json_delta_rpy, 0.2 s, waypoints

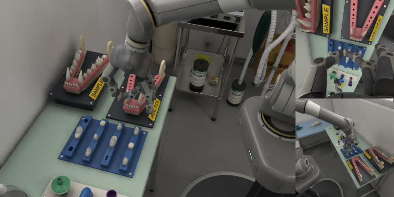R 526 -88 146, 23 -4 -97, -96 14 -23, 5, tips 0 -16 176, 30 97 176, 0 13 177, -30 95 176. Base. Camera 480 554 746, -4 -72 -70, -100 1 5

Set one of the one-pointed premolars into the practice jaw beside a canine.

{"arm": {"position": {"x": -9.9, "y": -48.3, "z": -0.8}, "rotation": {"roll": -0.4, "pitch": 6.4, "yaw": 1.4}, "grip": 0.00, "thumb": {"thumb_x": 0.0, "thumb_y": 8.9, "thumb_z": -3.6}, "index": {"index_x": 0.0, "index_y": 0.3, "index_z": -0.1}, "middle": {"middle_x": 0.0, "middle_y": -13.8, "middle_z": -5.8}, "ring": {"ring_x": 0.0, "ring_y": 0.9, "ring_z": -0.1}}, "base": {"forward": 0.1, "left": 0.0, "turn_left": 0.0}}
